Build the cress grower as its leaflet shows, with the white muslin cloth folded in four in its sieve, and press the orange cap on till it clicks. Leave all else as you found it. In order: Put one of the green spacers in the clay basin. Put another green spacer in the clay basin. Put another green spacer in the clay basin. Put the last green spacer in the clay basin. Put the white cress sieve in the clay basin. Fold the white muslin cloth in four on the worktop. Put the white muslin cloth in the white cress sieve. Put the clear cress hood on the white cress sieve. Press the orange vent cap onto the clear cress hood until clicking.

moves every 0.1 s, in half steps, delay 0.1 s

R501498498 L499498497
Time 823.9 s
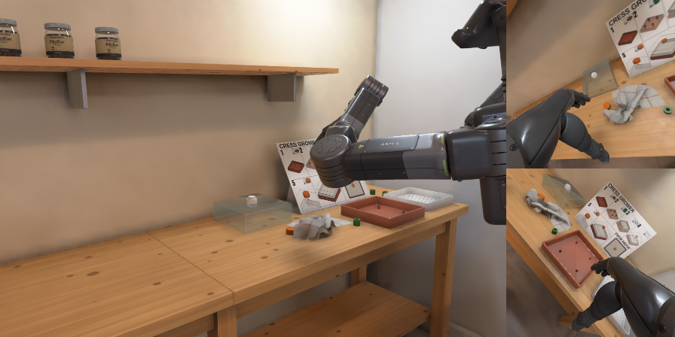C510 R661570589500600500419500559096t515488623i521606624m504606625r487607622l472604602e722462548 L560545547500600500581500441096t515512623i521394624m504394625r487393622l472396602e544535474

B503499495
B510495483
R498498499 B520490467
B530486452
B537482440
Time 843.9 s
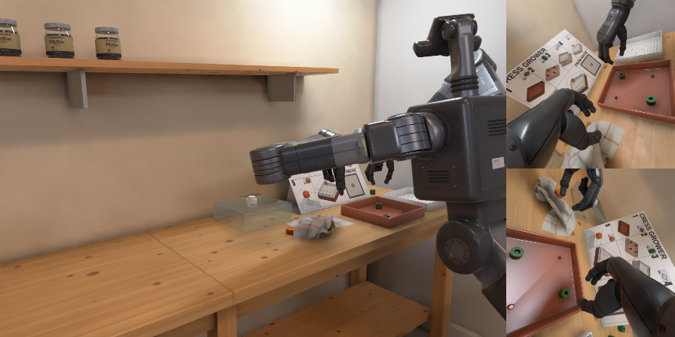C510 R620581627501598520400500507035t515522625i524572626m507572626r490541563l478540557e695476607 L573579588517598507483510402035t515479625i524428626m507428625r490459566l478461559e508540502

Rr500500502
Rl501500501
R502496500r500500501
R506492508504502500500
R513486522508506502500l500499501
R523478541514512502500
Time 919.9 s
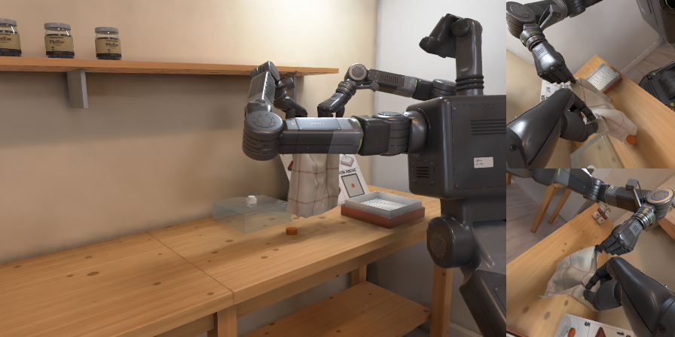C510 R564529592488599508420495440000t515540623i517554624m506545563r490543556l478542551e662499594 L531531568500600500414500449000t515462624i516447625m507456567r490459560l479460554e504521492

R501498498
hold
R504498498
hold
hold
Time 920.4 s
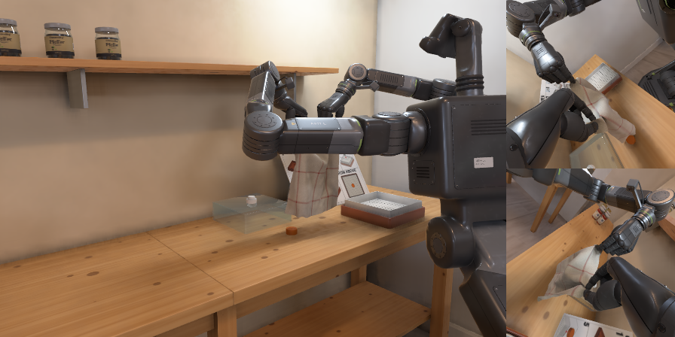C510 R564530592488599509420495440000t515540623i517554624m506545563r490543556l478542551e662499594 L531531568500600500414500449000t515462624i516447625m507456567r490459560l479460554e504521492

hold
hold
hold
hold
hold
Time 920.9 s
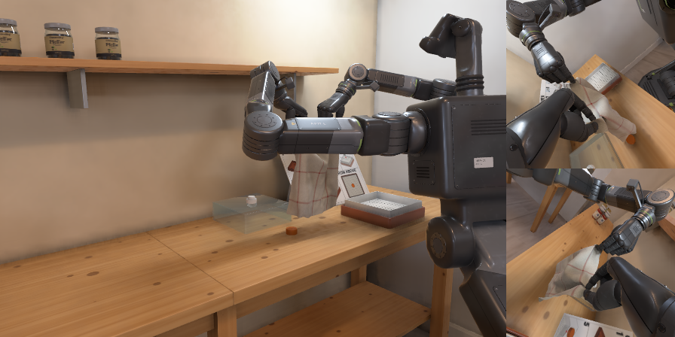C510 R564530592488599509420495440000t515540623i517554624m506545563r490543556l478542551e662499594 L531531568500600500414500449000t515462624i516447625m507456567r490459560l479460554e504521492

hold
hold
hold
hold
hold
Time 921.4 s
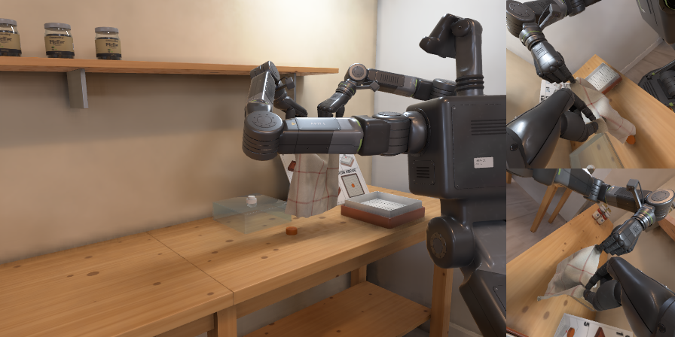C510 R564530592488599509420495440000t515540623i517554624m506545563r490543556l478542551e662499594 L531531568500600500414500449000t515462624i516447625m507456567r490459560l479460554e504521492

hold
hold
hold
hold
hold
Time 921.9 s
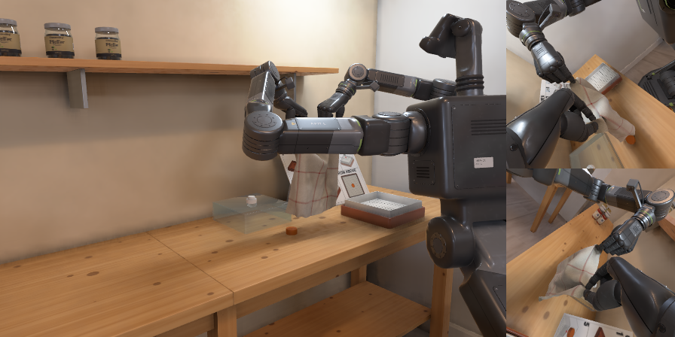C510 R564530592488599509420495440000t515540623i517554624m506545563r490543556l478542551e662499594 L531531568500600500414500449000t515462624i516447625m507456567r490459560l479460554e504521492

hold
hold
hold
hold
hold
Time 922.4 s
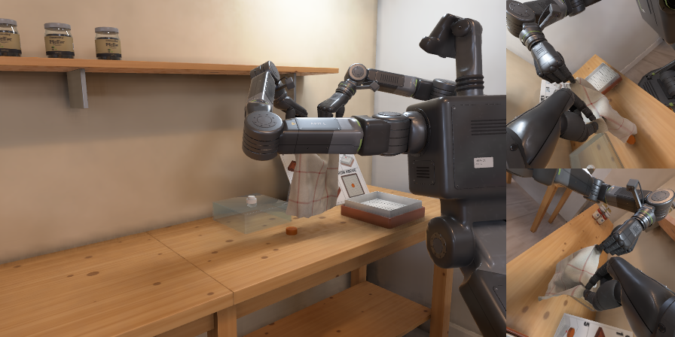C510 R564530592488599509420495440000t515540623i517554624m506545563r490543556l478542551e662499594 L531531568500600500414500449000t515462624i516447625m507456567r490459560l479460554e504521492

hold
hold
hold
hold
hold
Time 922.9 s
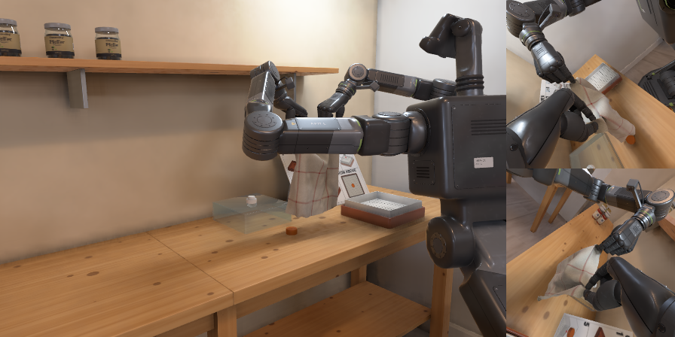C510 R564530592488599509420495440000t515540623i517554624m506545563r490543556l478542551e662499594 L531531568500600500414500449000t515462624i516447625m507456567r490459560l479460554e504521492

hold
hold
hold
hold
hold
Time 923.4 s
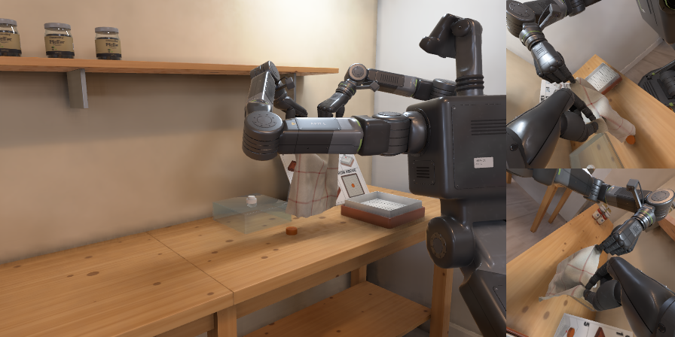C510 R564530592488599509420495440000t515540623i517554624m506545563r490543556l478542551e662499594 L531531568500600500414500449000t515462624i516447625m507456567r490459560l479460554e504521492

hold
hold
hold
hold
R506502499498500496500 L504500498500490500500
R507508500496500495500e491498496 L506504499500482500500
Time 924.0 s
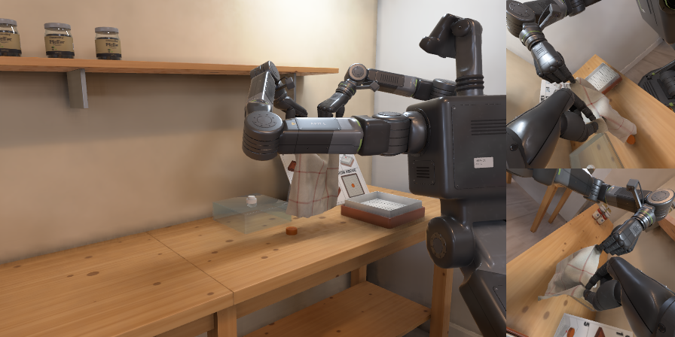C510 R564530592488599509420495440000t515540623i517554624m506545563r490543556l478542551e662499594 L531531568500600500414500449000t515462624i516447625m507456567r490459560l479460554e504521492

R508512499495500494500e492492494 L507508500500476500500
R508512499496500492500e493494493 L508510503500474500500
R510510500496500492500e489500495 L509510501500474500500
R510514500496500492500e487510498 L507512500502472501500
R509514501495500494500e488512499 L506512502502472501500
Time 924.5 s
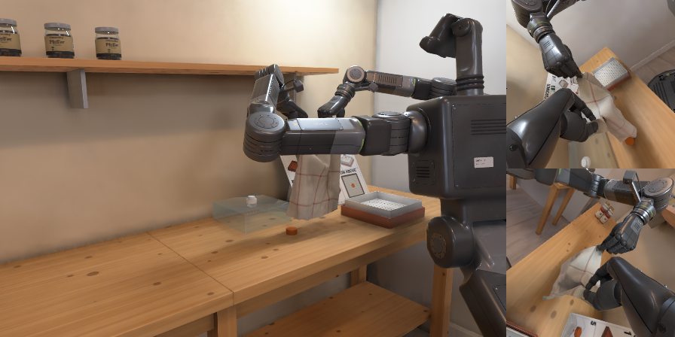C510 R565533592494600505420498440000t515540623i517554624m506545563r490543556l478542551e661499594 L533534568500600499426499433000t515462624i516447625m507456567r490459560l479460554e505521488

R508512499495500494500e487508498 L508510503501474498500
R508510499495500494500e488504496 L507508500501478498500
R507510500496500495500 L506506499500482500500
R506504499498500496500 L504502498502488501500
hold
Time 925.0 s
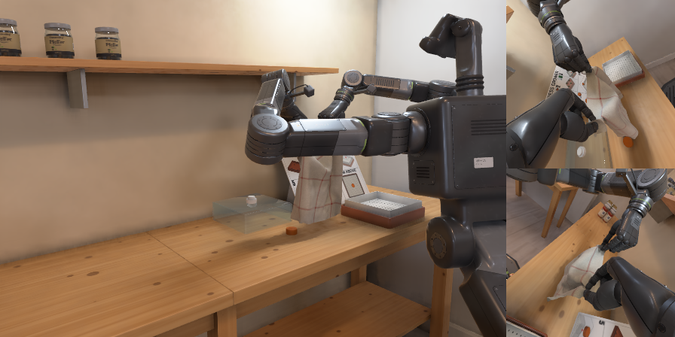C510 R567536593499600500420500440000t515540623i517554624m506545563r490543556l478542551e659501594 L534537569500600500442500419000t515462624i516447625m507456567r490459560l479460554e506522483

L503498500500500500500
hold
hold
hold
hold
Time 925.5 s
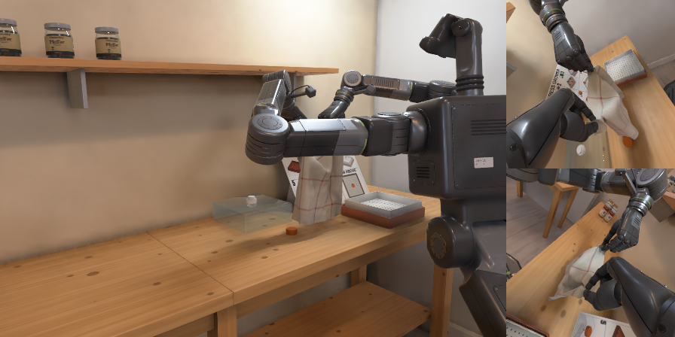C510 R567537593500600500420500440000t515540623i517554624m506545563r490543556l478542551e659501593 L534537569500600500443500418000t515462624i516447625m507456567r490459560l479460554e506522482

hold
hold
L504496498500508503500
L504496498500516503500
R503496500 L502496497501524506500
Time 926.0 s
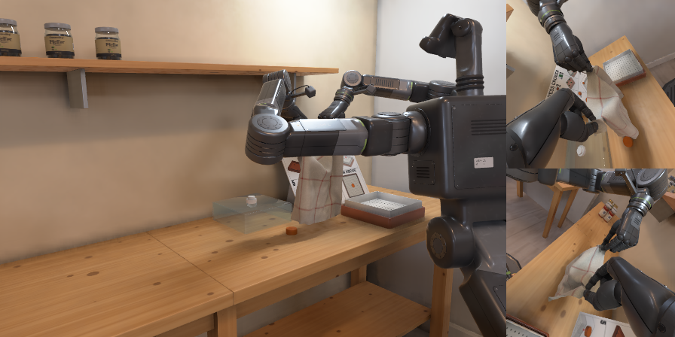C510 R567537592500600500420500440000t515540623i517554624m506545563r490543556l478542551e659501593 L534537569499600500440500420000t515462624i516447625m507456567r490459560l479460554e506522483

L502496497501530506500
L502496497501534506500
R502496497 L504496498501534506500
L502494497501534506500
R504494498 L502494497501534506500
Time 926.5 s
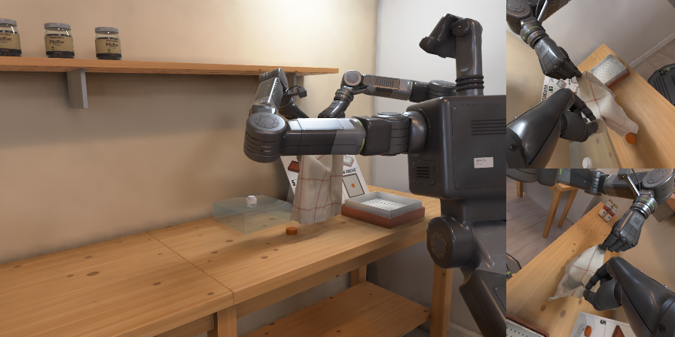C510 R567536593500600500420500440000t515540623i517554624m506545563r490543556l478542551e659501593 L534537568495600502421497439000t515462624i516447625m507456567r490459560l479460554e505521487

L502494497500534507500
R503496500 L504496498501534508500
L504496498503534507500
R501496498 L502496497501534506500
R502496497 L503494495501534506500
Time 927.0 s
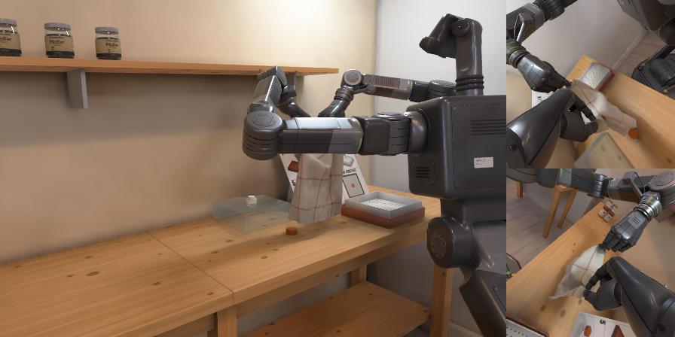C510 R567536593500600500420500440000t515540623i517554624m506545563r490543556l478542551e659500593 L534536568490599506406493465000t515462624i516447625m507456567r490459560l479460554e504521493

L503494495501530506500
R504496498 L502496497501524506500
L501498498499518504500
L501498498499510502500
L504496498500504500500
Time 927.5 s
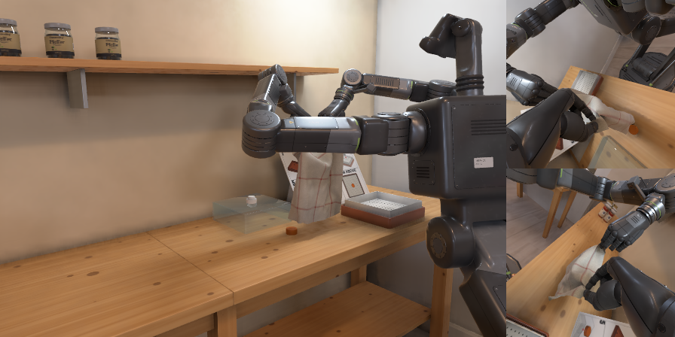C510 R567535593500600500420500440000t515540623i517554624m506545563r490543556l478542551e659500593 L534536568488599508401489487000t515462624i516447625m507456567r490459560l479460554e503520498

hold
hold
L501498498
hold
hold
hold
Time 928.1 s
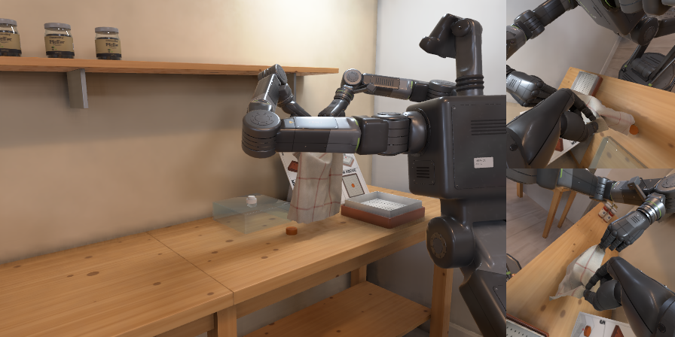C510 R567535593500600500420500440000t515540623i517554624m506545563r490543556l478542551e659500593 L534536568488599509401489488000t515462624i516447625m507456567r490459560l479460554e503520498

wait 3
R508506499 L507506500496500495500
R513514499 L510514500492500490500
R516520499 L513520499490500486500
R516522494 L515522496490500486500
R519526487 L520526489492496490500
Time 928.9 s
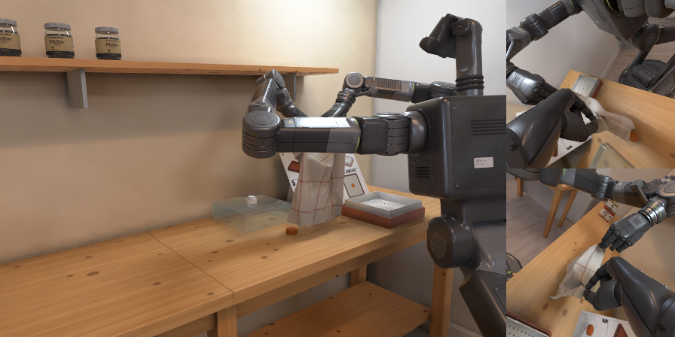C510 R569539593500600500420500440000t515540623i517554624m506545563r490543556l478542551e661502595 L535539568496600503401496488000t515462624i516447625m507456567r490459560l479460554e503521498

R524528480 L524530480495494494500
R529532469e531506515 L529536469498492496500
R532536464e534504514 L531540463500488497500
R533538460e534506514 L531540459500486497500e511508439
R534538458e531508512 L533540457498486496500
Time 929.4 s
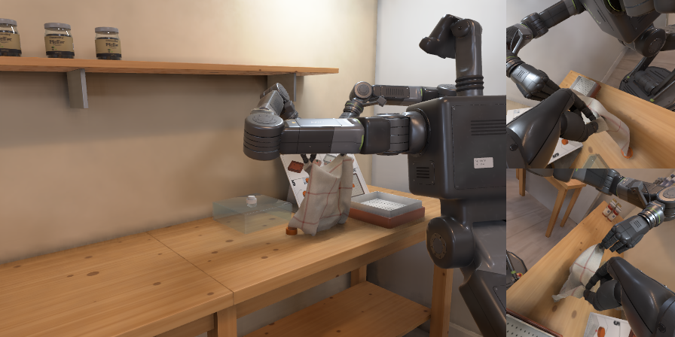C510 R575548586500600500420500440000t515540623i517554624m506545563r490543556l478542551e669504599 L542549561500600499402500481000t515462624i516447625m507456567r490459560l479460554e504521490

R537540455e534508511 L535540456495482494500
R539542452e532508510 L538544453491478489500t501497499i501504499
R539544452e528510510 L538544453488476486500t500497499
R538542453e524506507 L534540455486476485500t501496499
R535540456493500500500e521514508 L531538459484478484500t500497499
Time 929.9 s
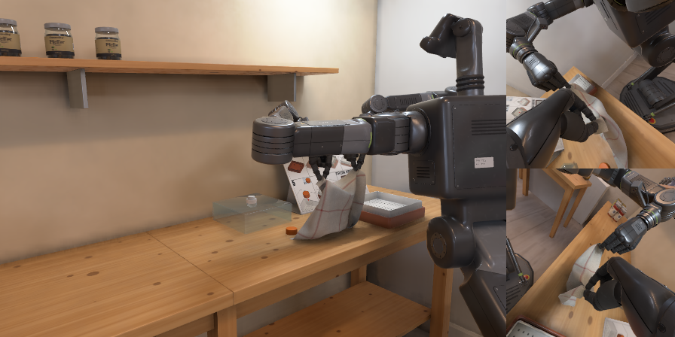C510 R584559574500600500420500440000t515540623i517554624m506545563r490543556l478542551e678506601 L551560549509599493407506464000t515462624i517447625m507456567r490459560l479460554e509522474

R532534461487500498500e517522507 L529534462484482481500
R529532466482500497500e514530508 L527534465482484480500
R527532468482500497500 L525534468479486481500
R527534468485500497500 L525532468479486481500
R527532468485500497500 L523532470481486482500
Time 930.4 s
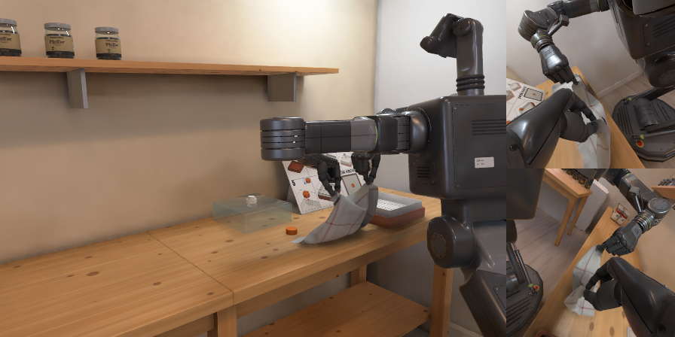C510 R591568564502599488420494440000t515540623i517554624m506545563r490543556l478542551e683511603 L558570540527594479415513448000t515462624i517447625m507456567r490459560l479460554e514520465

R526526474487500498500 L521528473484488484500
R520522478488500499500 L518522478486490488500
R511512488493500500500 L510510485493494493500
hold
R503498500 L503498500500500500500
